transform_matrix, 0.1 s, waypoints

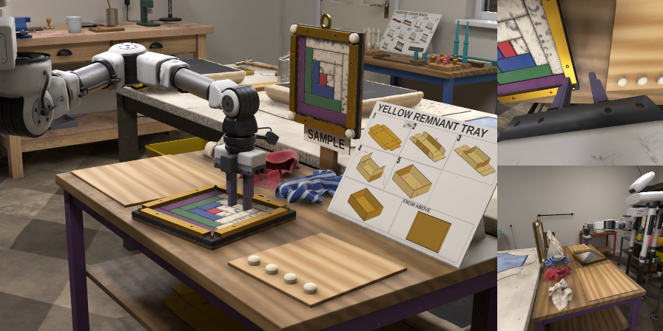R 684 -37 98, 0 0 -100, 55 -83 0, 33. Base. Camera 297 -1573 642, 25 93 -28, 97 -25 0
matrix: 0.833 0.554 0.000 0.684 0.554 -0.833 0.000 -0.037 0.000 0.000 -1.000 0.098; gripper: 0.033
base: 0.000 0.000 0.000

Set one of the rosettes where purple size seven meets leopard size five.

matrix: 0.858 0.514 0.007 0.704 0.514 -0.858 -0.006 -0.105 0.002 0.009 -1.000 0.086
base: 0.000 0.000 -0.001
